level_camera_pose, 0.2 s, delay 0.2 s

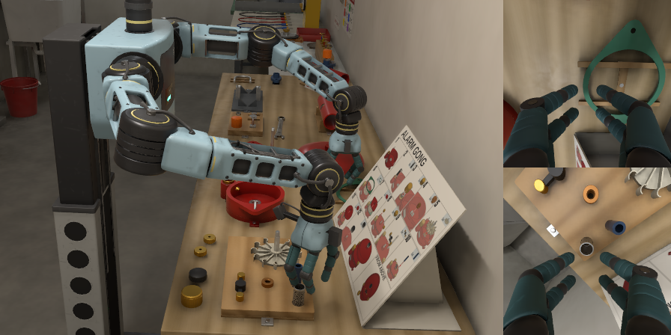R 136 644 918, 0 100 0, 62 0 78, 33, tips 19 -24 131, 19 25 131, -19 25 131, -19 -25 131. L 270 671 1429, 0 100 0, 100 0 -1, 24, tips 19 20 131, 19 -20 131, -19 -20 131, -19 20 131. Base. Camera 733, 2 41 91, 100 -4 0
R534661480500600500562500578033t500500500i500500500m500500500r500500500 L567668607500600500600500499024t500500500i500500500m500500500r500500500 B500500500

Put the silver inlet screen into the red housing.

R533668480500600500562500578033t500500499i500501499m500501499r500499499 L568668607500600500600500499024r500499500
